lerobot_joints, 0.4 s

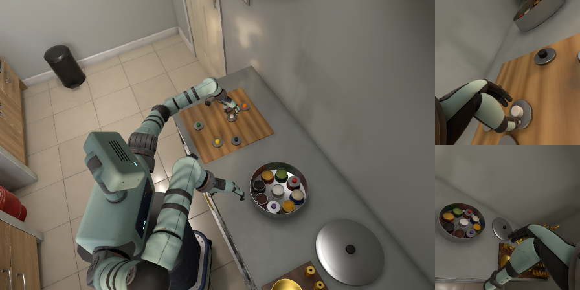R joints 143 46 -88 109 -110 97 -117, 404 21 367, 0 0 -100, 100 0 0, 81, tips 13 -10 103, 18 89 104, 3 90 105. L joints -6 62 34 79 108 -87 -16, 368 636 45, 0 0 -100, -98 21 0, 32, tips 12 -17 104, 18 -62 105, 3 -61 105. Torso joints 228. Base. Camera 489 -365 1232, -12 55 -82, 99 8 -9
{"right_j1.pos": 143.4, "right_j2.pos": 45.9, "right_j3.pos": -88.3, "right_j4.pos": 108.6, "right_j5.pos": -110.1, "right_j6.pos": 97.2, "right_j7.pos": -117.3, "right_grip.pos": 100, "right_thumb_x.pos": 12.6, "right_thumb_y.pos": -10.3, "right_thumb_z.pos": 103.3, "right_index_x.pos": 17.8, "right_index_y.pos": 89.0, "right_index_z.pos": 104.3, "right_middle_x.pos": 3.4, "right_middle_y.pos": 89.6, "right_middle_z.pos": 105.3, "left_j1.pos": -5.7, "left_j2.pos": 61.5, "left_j3.pos": 34.2, "left_j4.pos": 79.0, "left_j5.pos": 107.8, "left_j6.pos": -86.5, "left_j7.pos": -15.9, "left_grip.pos": 40, "left_thumb_x.pos": 12.4, "left_thumb_y.pos": -17.0, "left_thumb_z.pos": 104.0, "left_index_x.pos": 18.0, "left_index_y.pos": -61.9, "left_index_z.pos": 105.0, "left_middle_x.pos": 3.2, "left_middle_y.pos": -61.0, "left_middle_z.pos": 105.2, "t1.pos": 228.5, "forward.pos": 0.0, "left.pos": 0.0, "turn_left.pos": 0.0}

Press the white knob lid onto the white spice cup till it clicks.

{"right_j1.pos": 143.4, "right_j2.pos": 45.9, "right_j3.pos": -88.3, "right_j4.pos": 108.6, "right_j5.pos": -110.1, "right_j6.pos": 97.2, "right_j7.pos": -117.3, "right_grip.pos": 100, "right_thumb_x.pos": 12.6, "right_thumb_y.pos": -10.3, "right_thumb_z.pos": 103.3, "right_index_x.pos": 17.8, "right_index_y.pos": 89.0, "right_index_z.pos": 104.3, "right_middle_x.pos": 3.4, "right_middle_y.pos": 89.6, "right_middle_z.pos": 105.3, "left_j1.pos": -5.1, "left_j2.pos": 59.7, "left_j3.pos": 33.3, "left_j4.pos": 78.1, "left_j5.pos": 106.1, "left_j6.pos": -85.0, "left_j7.pos": -18.1, "left_grip.pos": 26, "left_thumb_x.pos": 12.9, "left_thumb_y.pos": -22.9, "left_thumb_z.pos": 104.0, "left_index_x.pos": 18.0, "left_index_y.pos": -55.7, "left_index_z.pos": 105.0, "left_middle_x.pos": 3.2, "left_middle_y.pos": -54.9, "left_middle_z.pos": 105.2, "t1.pos": 228.5, "forward.pos": 0.0, "left.pos": 0.2, "turn_left.pos": 0.0}
